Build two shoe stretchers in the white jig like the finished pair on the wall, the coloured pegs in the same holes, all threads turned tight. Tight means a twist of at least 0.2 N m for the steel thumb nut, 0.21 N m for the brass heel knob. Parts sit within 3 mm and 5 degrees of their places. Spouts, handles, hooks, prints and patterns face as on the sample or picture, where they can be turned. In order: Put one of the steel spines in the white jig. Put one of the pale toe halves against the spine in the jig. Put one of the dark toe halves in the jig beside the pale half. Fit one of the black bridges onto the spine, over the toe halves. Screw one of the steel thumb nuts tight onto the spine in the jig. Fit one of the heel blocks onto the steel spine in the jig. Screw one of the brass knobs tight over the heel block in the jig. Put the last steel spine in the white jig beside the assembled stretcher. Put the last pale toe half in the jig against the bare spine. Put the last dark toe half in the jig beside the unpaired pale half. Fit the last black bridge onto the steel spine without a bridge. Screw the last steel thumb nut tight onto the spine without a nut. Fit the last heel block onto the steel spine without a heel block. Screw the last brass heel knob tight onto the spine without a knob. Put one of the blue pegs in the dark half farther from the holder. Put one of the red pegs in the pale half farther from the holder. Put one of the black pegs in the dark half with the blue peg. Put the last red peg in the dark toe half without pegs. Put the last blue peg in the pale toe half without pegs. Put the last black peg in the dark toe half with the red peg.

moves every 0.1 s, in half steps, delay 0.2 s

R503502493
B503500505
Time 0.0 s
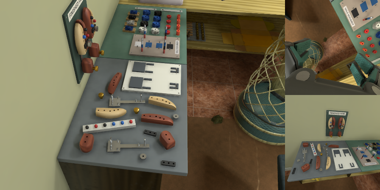C545 R609650597500600500445500583112e643560704

B511500516
B521501532
R489508491 B530501547
B538502557
R497504494 B543502565
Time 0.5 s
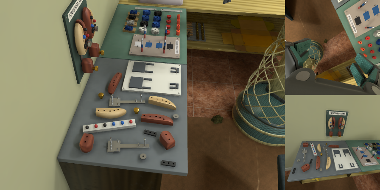C545 R605650576499600499437500578112e628561687

R504500493 B546503569
B546503569
B543502564
B537502555
R508496500 B529501545
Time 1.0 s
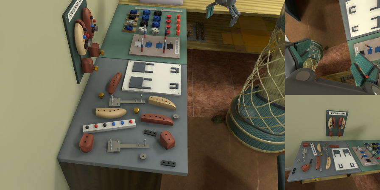C545 R599651517500600500420500560112e596559629

R506496503 B519501528
B510500514
R500500503 B509500503
B516500495
R499504493 B526500490
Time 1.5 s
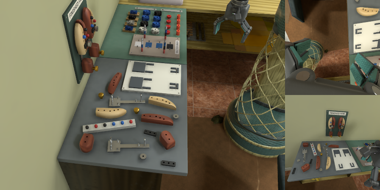C545 R602650496500600499415500552112e588559605

B536500487
B546500483
B554499480
B560499478
B564499478
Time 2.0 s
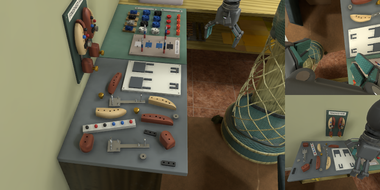C545 R586650485500600499418500557112e578559595

R494504497 B566499478
B565499479
B561499480
B555499481
R495502512 B547499484
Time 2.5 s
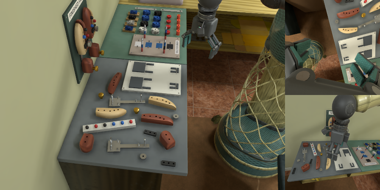C545 R560650468500600500422500563112e560561585

B539499488
B528500492
B516500496
hold
hold
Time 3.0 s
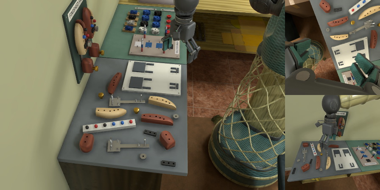C545 R543652462501600500425501566112e551561578

hold
hold
hold
hold
hold
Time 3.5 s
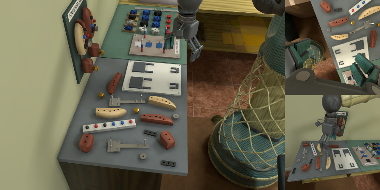C545 R543651462500600500425500566112e550561578

hold
hold
hold
E494502
E473508
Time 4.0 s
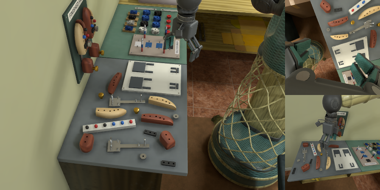C545 R545650463500600500425500566112e550560577

E443517
E417525
R504500498 E409528
E422524
hold
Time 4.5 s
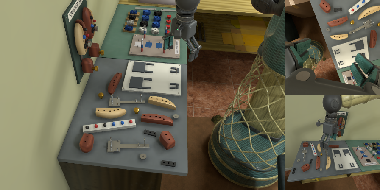C545 R544650463500600499425501566112e550561578

hold
hold
hold
hold
hold
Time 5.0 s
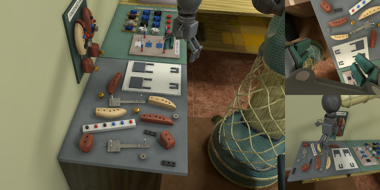C545 R544650463500600500425500566112e550561578

hold
hold
R505500497
R496504497500502500500
R486508497498506500500e490522510
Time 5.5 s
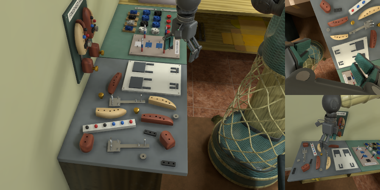C545 R544650462500600500425500566112e550561578

R478512496498508500500e484532511
R473514493498510500500e482534507
R467516490498514500500e481536504
R463520489498516500500e479542504
R460522488498518502500e478546506
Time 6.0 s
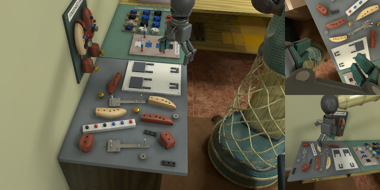C545 R537654461501600498431502573112e546567577

R454526493498520502500e478552510
R447530498498522500500e477558512
R442534503498524500500e477560512
R438538506500524500500e479560514
R437540510500526500500e481558513
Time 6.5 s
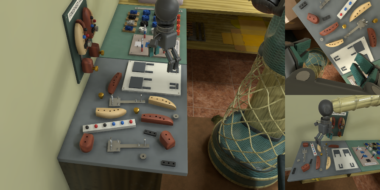C545 R523661459501600497447503585112e540580577

R438542514500528500500e485558515
R441540519500528502500e487556516
R442540523500526502500e490554520
R446540526502526500500e492550521
R447540530502526500500e494546519
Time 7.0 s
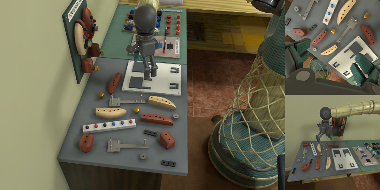C545 R505672463501600497470503595112e536594579

R451538531502522502500e496542520
R459532531502520502500e498538520
R466528528502518500500e499530516
R475522524502514500500e499526514
R482516519502510502500e500522512
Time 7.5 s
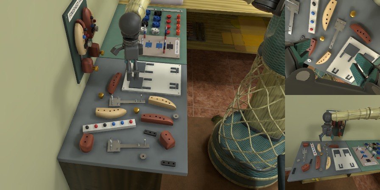C545 R493681471501600499489501599112e535603582

R489510512502508502500e500512508
R497506506e501508506
Re501506506
hold
R502498500
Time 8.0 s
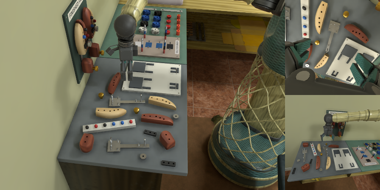C545 R489685474500600500496500600112e534607584

hold
hold
hold
R504500501
hold
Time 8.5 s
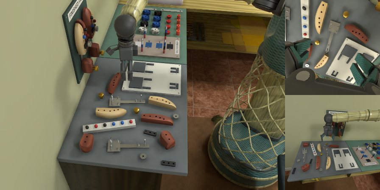C545 R489685475500600500496500600112e534607584

hold
hold
R504506499e501510504
R504520499e501524504
R502536500e501540504
R500548502e501548504
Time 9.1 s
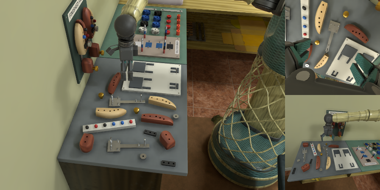C545 R489686474500600500496500600112e534609584

R502556502e499552504
R502544500e500542502
R504538501e502538502
R504540499e501544504
R504540499e501546504
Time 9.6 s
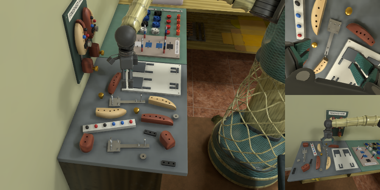C545 R489698475500600500496500600112e534620584

R504534499e501546504
R504526501e501540506
Re502522509
hold
hold
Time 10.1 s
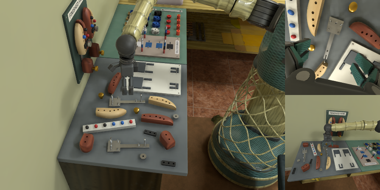C545 R489707475500600500496500600112e534630584

hold
R502500498
R502500498500500500460
R501504496500500500460
R497512493500500500460
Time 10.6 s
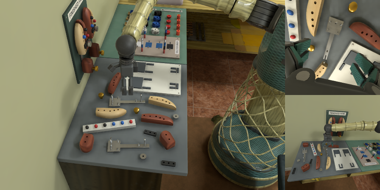C545 R489707475500600500496500600112e534630584

R494524491500500500460
R494534491500500500461
R496546491
R498552491
R499556496
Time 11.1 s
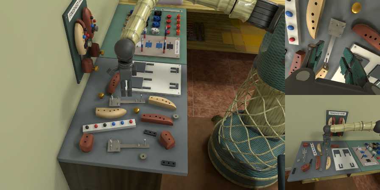C545 R487712473501600500496500600046e533630581

R500554498e494522491
R502546500e496524499
R504536501
R504522501
R502512500
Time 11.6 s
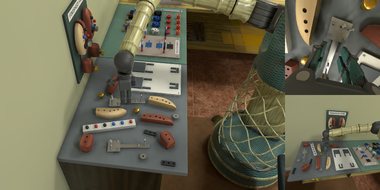C545 R487726471501600500496500600040e532634577

hold
hold
R504500501500500500460
hold
R502500500
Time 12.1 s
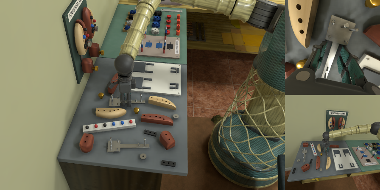C545 R486730471500600500496500600040e531635577

hold
hold
hold
R502494500
R502488500
R502478498
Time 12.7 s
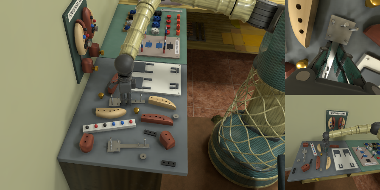C545 R487730471501600500496500600018e531635577

R504470499
R504466499
R506466501
R511468506
R518468512502502502500
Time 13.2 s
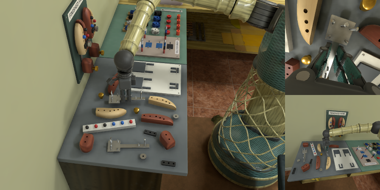C545 R487723471501600500496500600018e532633578

R529468520
R541470528500504500500e515510550
R552480537500506498500
R561490544500506500500
R572500551500506500500
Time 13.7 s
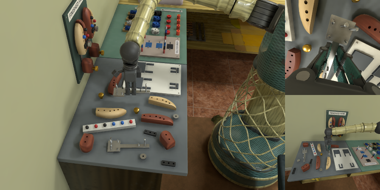C545 R495715478500600500499500600018e535633589

R581506557500508498500
R584508559500508498500
R581510557500508500500
R572510549502508500500
R561510543502506498500
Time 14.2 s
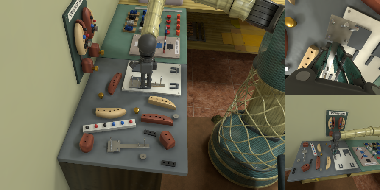C545 R515716493499600500506501600018e544640608

R548510534500504498500
R538510526500504498500
R527506518
R517504509
R509502504
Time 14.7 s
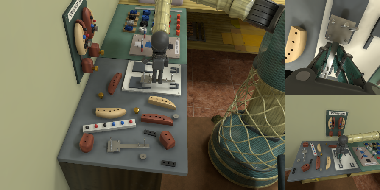C545 R527719502500600500511500599018e549647618

R504500501
hold
hold
R502500498500502502500
R502502498
R504506501
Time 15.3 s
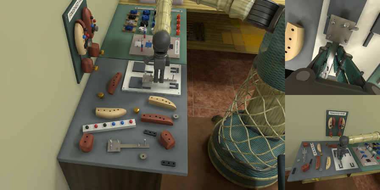C545 R528719502500600500511500599018e550648619

R504510501
R502512498
R502512498
R502512498
R502514500
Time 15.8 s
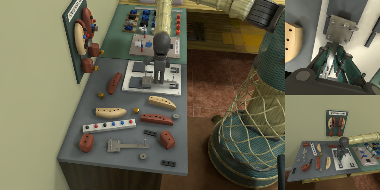C545 R528722502500600500511500599018e550648619

R502514500
R504514501
R502512500
R502510500
R502506498
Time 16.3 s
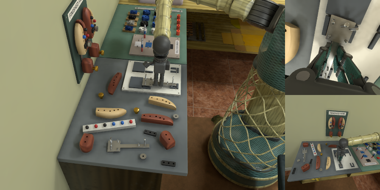C545 R528726502500600500511500599018e549648618

hold
hold
R502500500
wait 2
R502502500500500502511
hold
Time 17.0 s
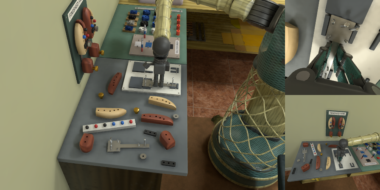C545 R528727502500600500511500599018e549648618

hold
R502502498500500500500
hold
hold
R502496500
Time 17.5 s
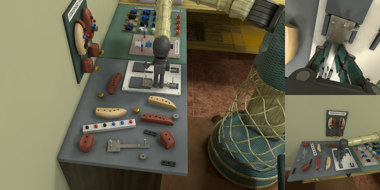C545 R528727502500600500511500599029e549648618

R502490500
R502484498
R502480498
R503478494
R504478489500502500532
R507478477500506500500
